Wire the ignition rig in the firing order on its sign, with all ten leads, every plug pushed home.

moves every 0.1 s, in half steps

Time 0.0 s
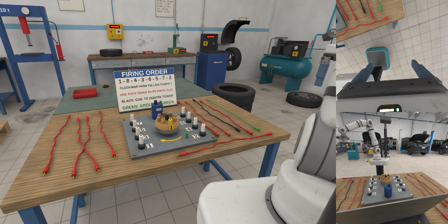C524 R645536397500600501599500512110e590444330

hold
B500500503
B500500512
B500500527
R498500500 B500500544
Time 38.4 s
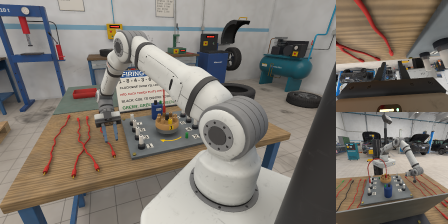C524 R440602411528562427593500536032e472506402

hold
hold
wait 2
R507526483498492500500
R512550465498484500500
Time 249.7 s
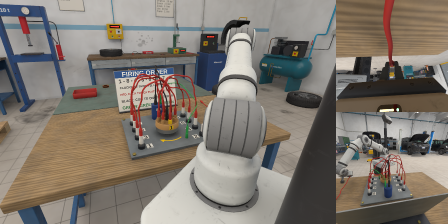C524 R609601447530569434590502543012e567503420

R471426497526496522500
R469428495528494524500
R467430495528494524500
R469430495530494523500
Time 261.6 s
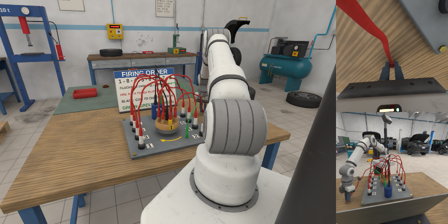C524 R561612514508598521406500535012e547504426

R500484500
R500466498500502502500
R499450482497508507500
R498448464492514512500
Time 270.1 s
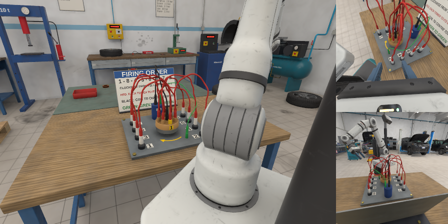C524 R564548440434575501500499600054e561453373

done
